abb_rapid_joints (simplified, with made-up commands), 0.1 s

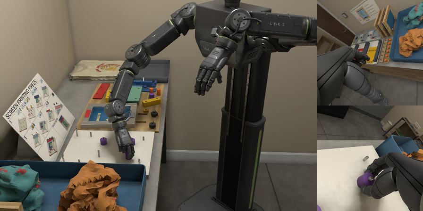R joints 53 27 -84 57 106 -40 -67, 544 -106 42, 0 0 -100, 25 97 0, 21, tips 13 22 104, 21 57 105, 5 56 105, -9 35 47, -18 35 43. L joints 139 66 -121 115 86 -70 48, 501 286 492, 0 0 -100, -100 0 0, 81, tips 13 10 103, 18 -89 104, 3 -90 105, -11 -90 102, -24 -88 86. Torso joints 920. Base. Camera 1245 927 962, -57 -67 -48, -76 65 -2
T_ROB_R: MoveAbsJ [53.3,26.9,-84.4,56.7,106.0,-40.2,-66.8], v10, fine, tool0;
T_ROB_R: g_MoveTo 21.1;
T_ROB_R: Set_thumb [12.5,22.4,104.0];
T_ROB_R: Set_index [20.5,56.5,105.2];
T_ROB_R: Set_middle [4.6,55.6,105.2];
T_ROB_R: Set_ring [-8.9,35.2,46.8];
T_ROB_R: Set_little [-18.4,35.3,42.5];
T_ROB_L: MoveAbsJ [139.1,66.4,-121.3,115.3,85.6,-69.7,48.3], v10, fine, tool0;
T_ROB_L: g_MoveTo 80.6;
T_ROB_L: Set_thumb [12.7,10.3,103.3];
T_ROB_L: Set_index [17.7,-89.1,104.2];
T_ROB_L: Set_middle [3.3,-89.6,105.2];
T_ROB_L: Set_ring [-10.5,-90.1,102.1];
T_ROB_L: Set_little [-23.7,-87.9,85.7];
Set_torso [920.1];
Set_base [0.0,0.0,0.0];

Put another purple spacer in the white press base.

T_ROB_R: MoveAbsJ [53.4,26.9,-84.5,56.9,105.9,-40.2,-66.5], v10, fine, tool0;
T_ROB_R: g_MoveTo 6.5;
T_ROB_R: Set_thumb [13.0,32.4,101.5];
T_ROB_R: Set_index [19.0,51.0,103.7];
T_ROB_R: Set_middle [4.6,51.1,103.2];
T_ROB_R: Set_ring [-9.1,35.4,46.7];
T_ROB_R: Set_little [-18.1,35.3,42.4];
T_ROB_L: MoveAbsJ [139.1,66.3,-121.3,115.2,85.6,-69.7,48.3], v10, fine, tool0;
Set_base [0.1,0.1,0.0];
